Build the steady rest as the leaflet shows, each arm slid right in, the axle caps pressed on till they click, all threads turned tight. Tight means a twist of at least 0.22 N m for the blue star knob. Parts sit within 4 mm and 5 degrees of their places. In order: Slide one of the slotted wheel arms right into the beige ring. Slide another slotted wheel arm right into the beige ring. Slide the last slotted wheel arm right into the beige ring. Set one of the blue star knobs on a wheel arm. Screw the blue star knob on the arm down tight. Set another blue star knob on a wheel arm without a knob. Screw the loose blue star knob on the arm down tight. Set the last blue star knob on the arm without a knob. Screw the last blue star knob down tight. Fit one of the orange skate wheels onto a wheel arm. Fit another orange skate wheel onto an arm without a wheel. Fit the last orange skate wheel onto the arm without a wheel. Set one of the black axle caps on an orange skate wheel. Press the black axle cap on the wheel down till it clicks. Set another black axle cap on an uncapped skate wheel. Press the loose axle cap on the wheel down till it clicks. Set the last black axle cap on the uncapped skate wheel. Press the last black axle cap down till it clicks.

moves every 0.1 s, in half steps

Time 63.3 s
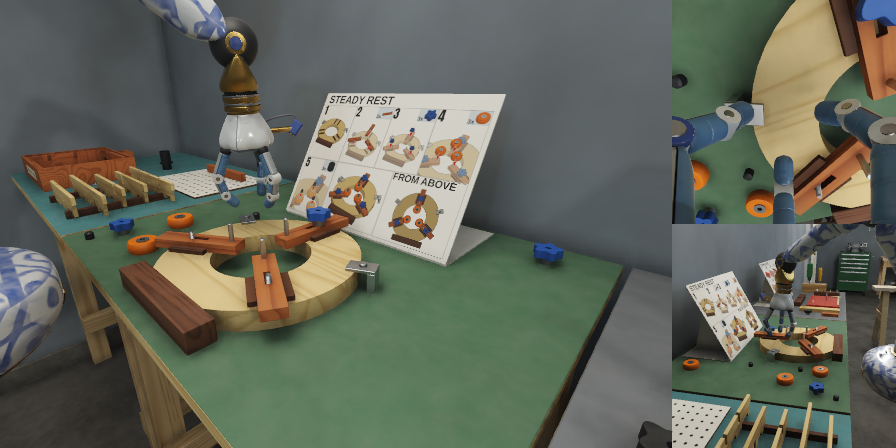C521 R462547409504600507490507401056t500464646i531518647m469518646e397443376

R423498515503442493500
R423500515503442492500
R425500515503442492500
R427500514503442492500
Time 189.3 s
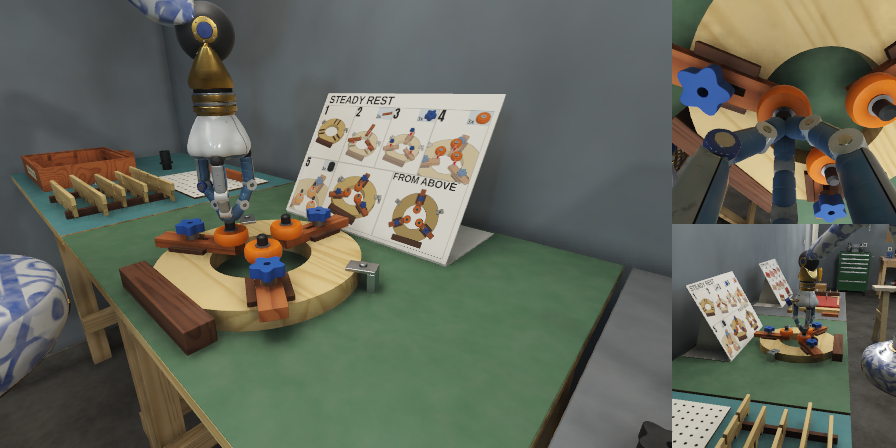C521 R459546383502600500592499461000t500494647i507504647m494504647e396435361

R500494500
R500492500t500502498i497498497m504497497
Rt500493499i505502499m495502498
Rt500487499i510506500m489506499
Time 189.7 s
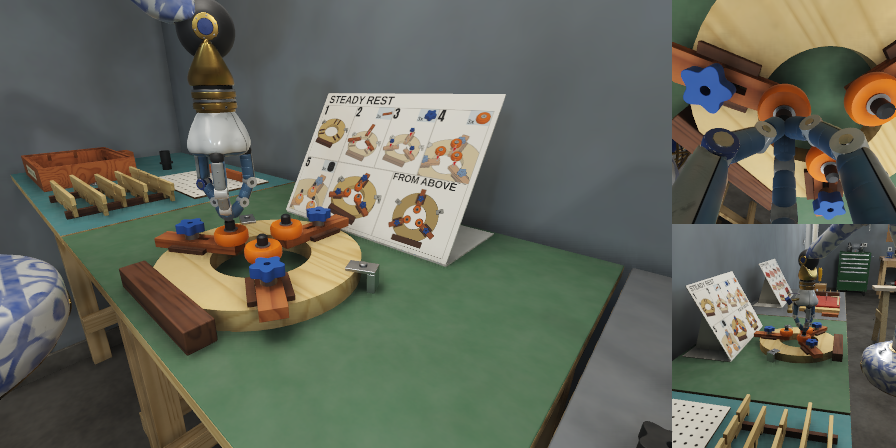C521 R459545384501600500592499461000t500492647i507504646m493504647e395435360

Rt500487500i510506501m489506500
Ri508505501
hold
Rt500499500
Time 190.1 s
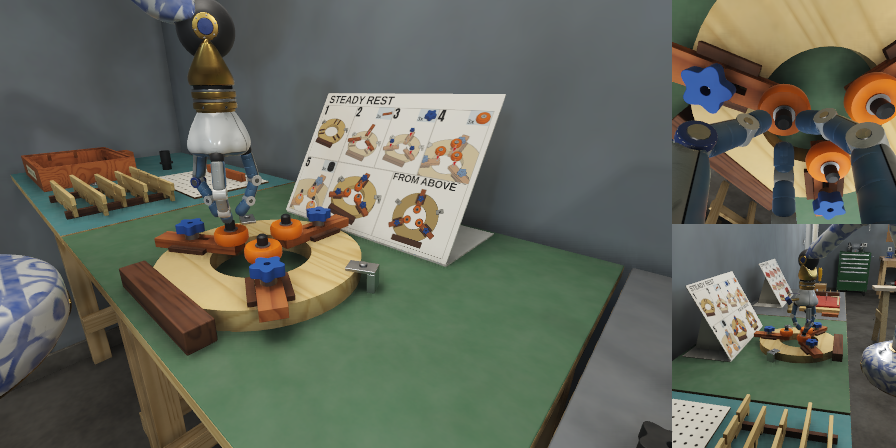C521 R459545384501600500592499461024t500479647i517510647m483510647e395435360

hold
R500508500
R500516500
R500520500
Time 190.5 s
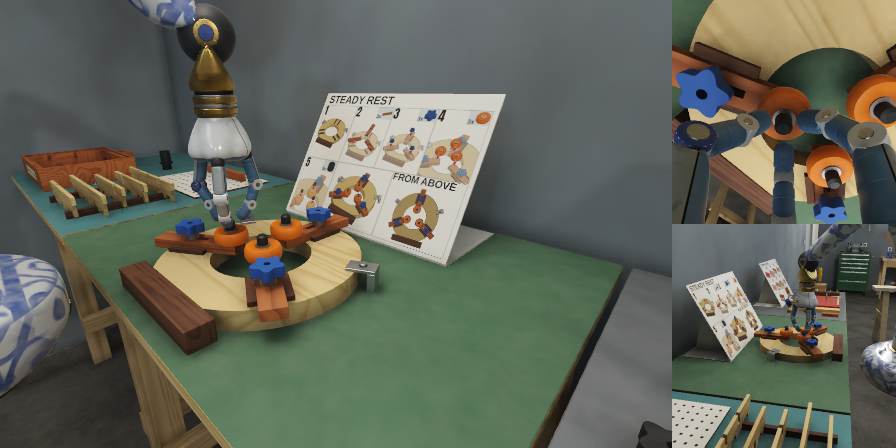C521 R459547384501600500592499461025t500479647i518510647m482510647e396436361

R500518500
R500512500
hold
hold
Rt500503500i498498500m502499500
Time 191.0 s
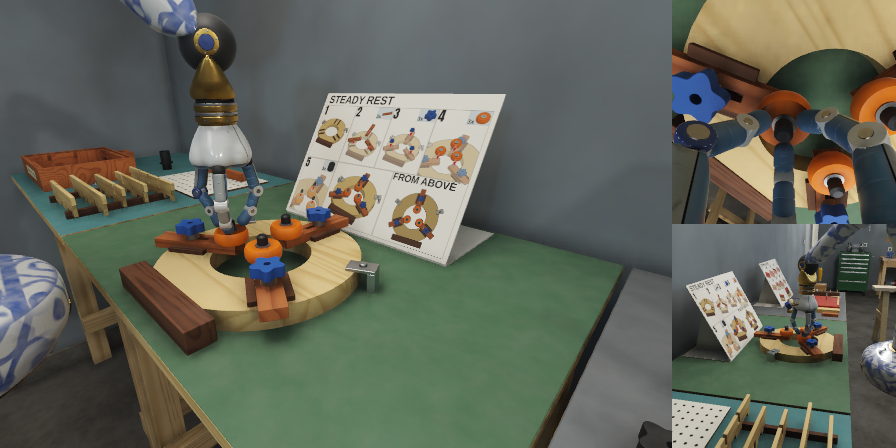C521 R459549384501600500592499461025t500479647i518510647m482510647e397436362

Rt500505500i496497500m504498500
Ri496497500
Rt500501500i499500500m501499500
Rt500504498i494497497m505497497
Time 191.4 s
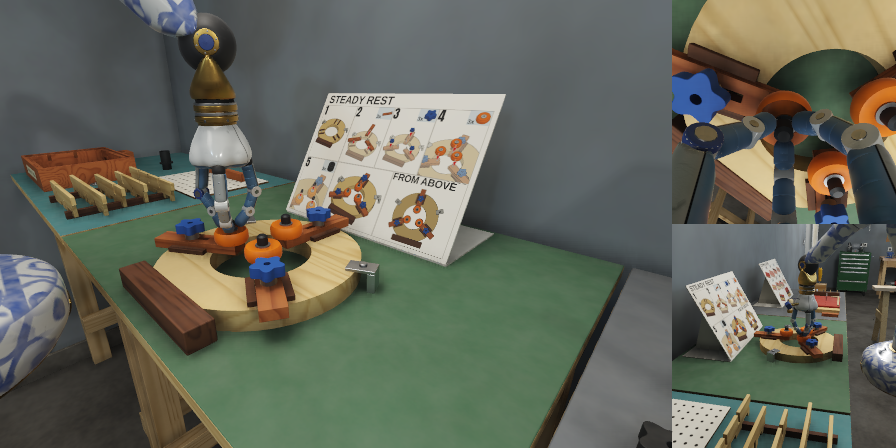C521 R459549384501600500592499461017t500484647i515508647m486508647e397436362

Rt500502500i498499500m502499500
Rt500503499i496498498m504498498
Rt500505498i494496497m507496497
Rt500508496i490494494m510494494
hold
Rm509495495
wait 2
R500496500
R500492500
hold
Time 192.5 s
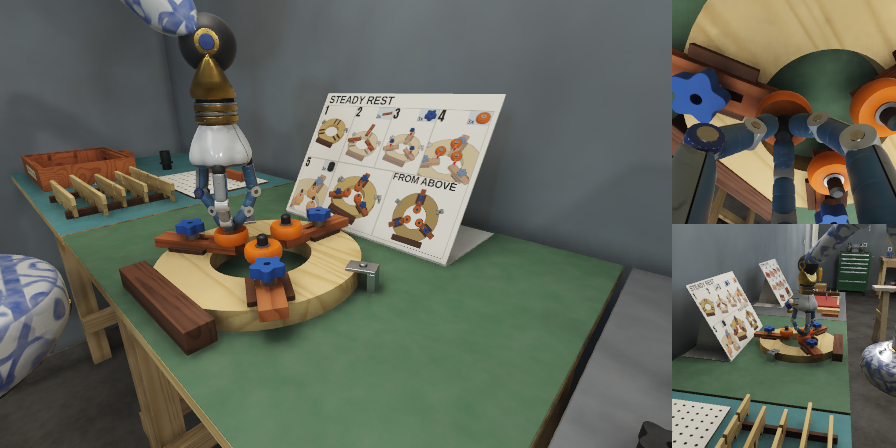C521 R459549384501600500592499462012t500486646i512506645m488507645e397436362

hold
Rt500505498i493497497m507496497
Rt500502499i498499499m502499499
Rt500499500i501500500m499500500
Rt500499500i501500500m499501500
Rt500498500i502501500m499501500
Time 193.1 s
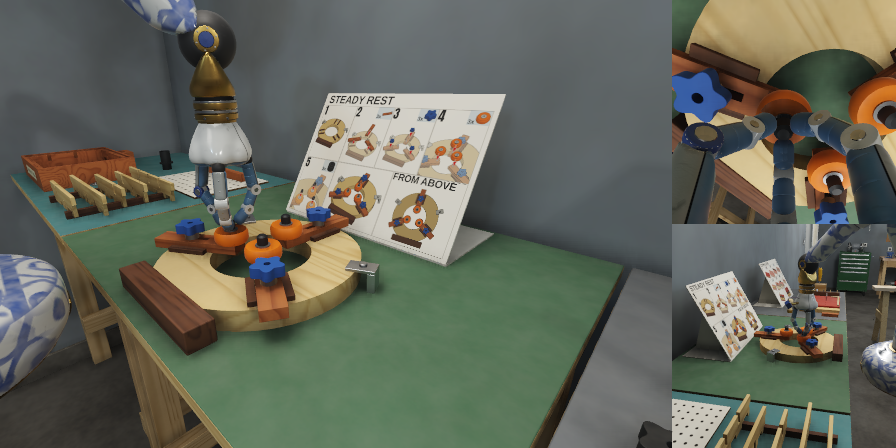C521 R459548384501600500592499462015t500484646i513507646m486508646e397436362

Rt500498500i502501500m498501500
Rt500495500i505503500m495503500
Rt500494500i505503500
Rm496503500
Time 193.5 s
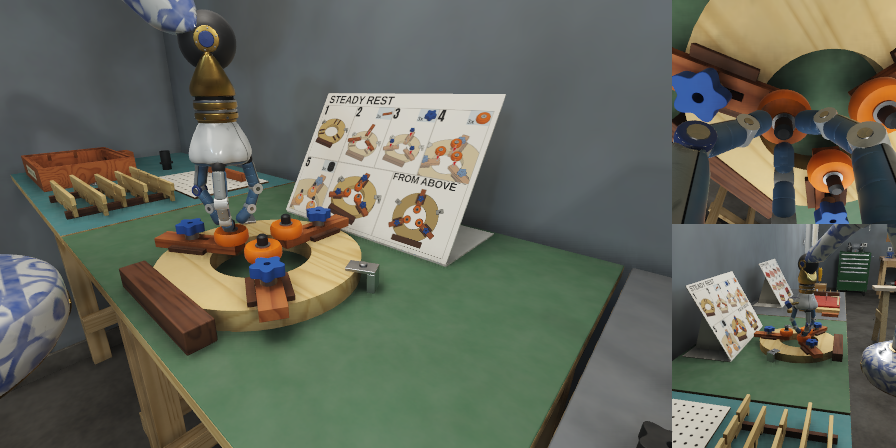C521 R459548384501600500592499461025t500479646i518510646m482510646e397436362

hold
Ri502501500m498501500
Ri501501501
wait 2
R500480498t500497500i502501500m498501500
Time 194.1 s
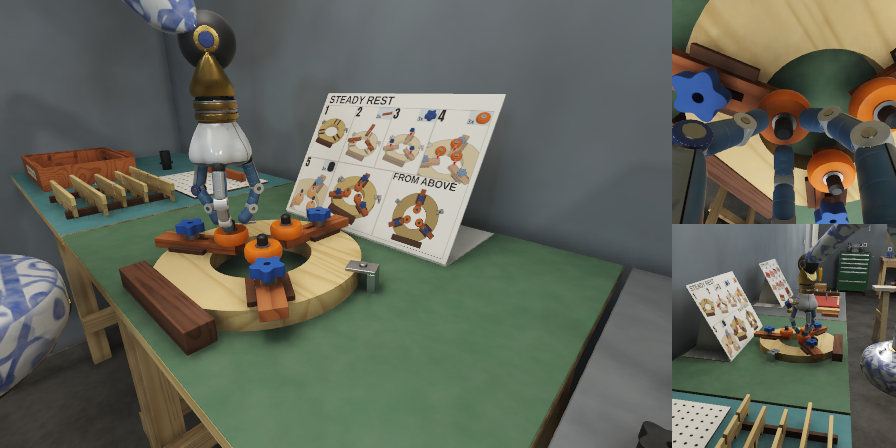C521 R459548384501600500592499461030t500478646i520511647m480512646e397436362

R500462498t500496501i503502500m497502501
R497452496502500498500t500495501i504502500m496502501
R498452498503500495500t500497500
R497450496505500493500t500496500i504502500m496502500
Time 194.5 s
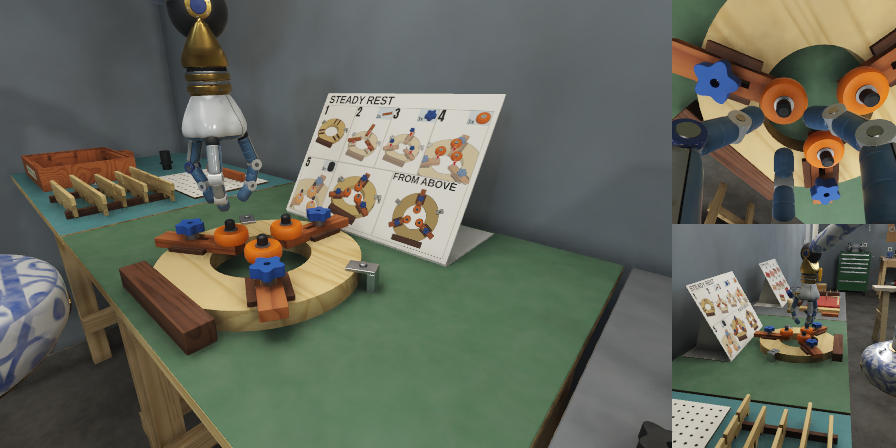C521 R459538383504600502592497461038t500473647i523513647m477513647e393432355

R497448496507500491500t500499500i502501500m498501500
R495448495508500489500t500495500i504503500m496503500
R493450495510500486500t500498500i502501500m498501500
R493450493510500484500t500494500i505503500m495503500
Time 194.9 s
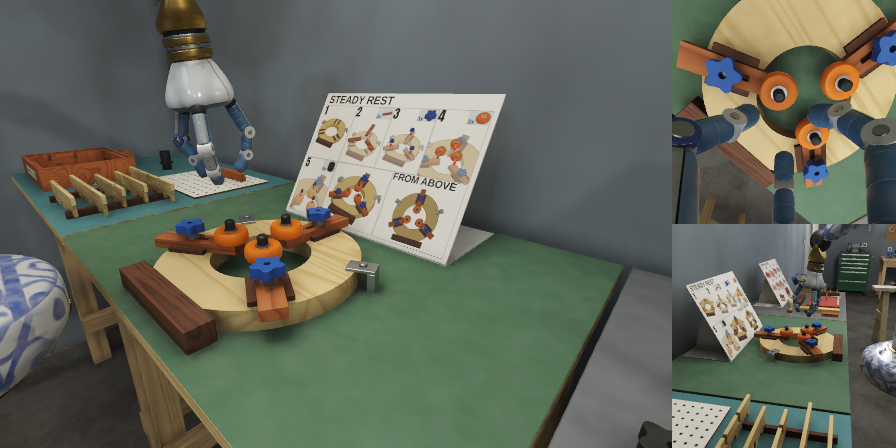C521 R458528383512599509592493461046t500469647i527515647m473515647e389427340

R493450491510500484500t500498500i502501500m498501500
R490452489510500486500t500494500i505503500m495503500
R488454488510502486500t500499500i502501500m499501500e509502390
R482456484510502484500t500494500i505503500m495503500e506510388
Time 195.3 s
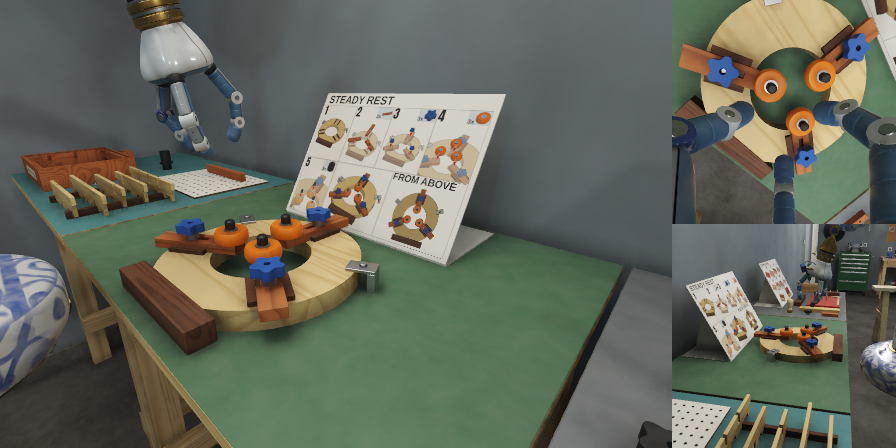C521 R456516381524596518590485460055t500464647i531517647m470518647e389426317

R475462479510500484500t500499500i502501500m498501500
R468476472508500487500t500494500i505503500m494503500
R463492469508500487500t500499500i501501500m498501500
R464498471508500489500t500494500i505503500m495503500
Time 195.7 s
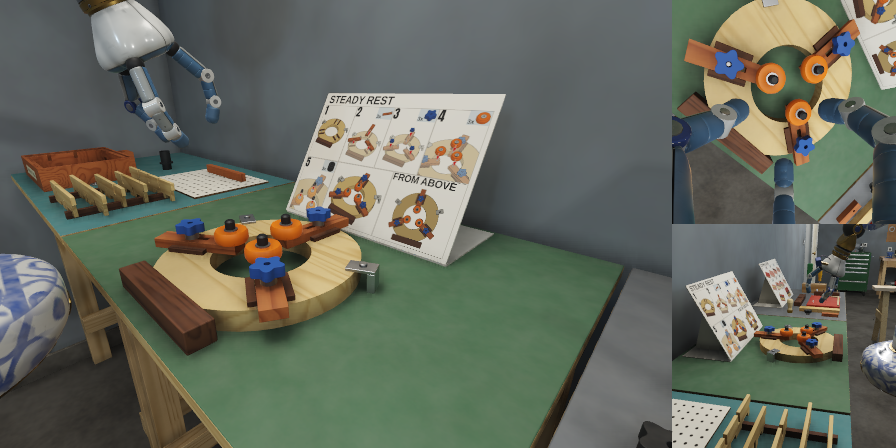C521 R449512376533591525589479459063t500460647i534520647m465520647e386430296

R466500475507500491500
R480500485
hold
hold
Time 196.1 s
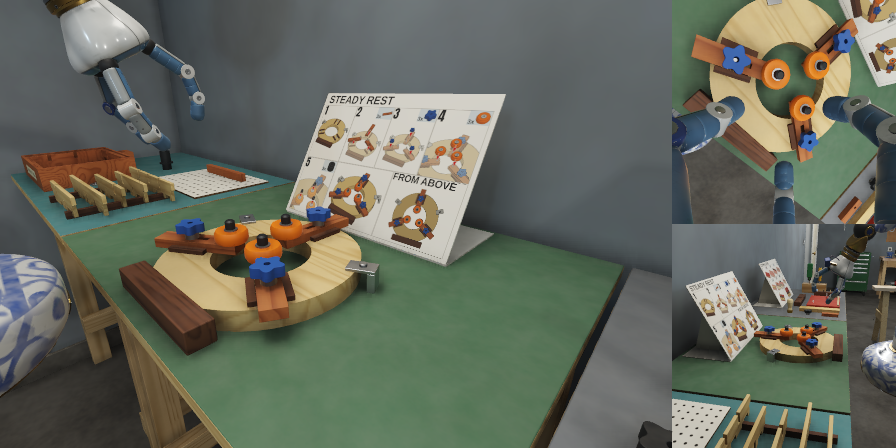C521 R446512373536589527588477458071t500456647i538522647m462522647e382433289

hold
hold
hold
hold
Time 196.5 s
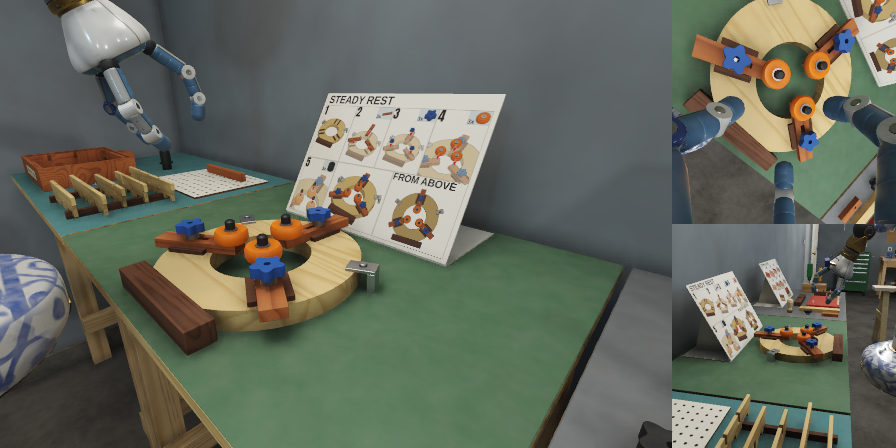C521 R446512373536590527588477458071t500456647i538522647m462522647e382433289

hold
hold
hold
hold
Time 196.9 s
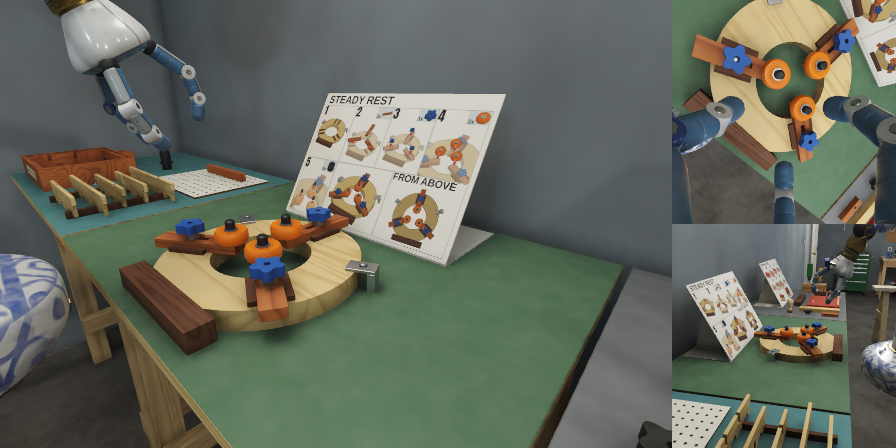C521 R446512373536590527588477458071t500456647i538522647m462522647e382433289

done
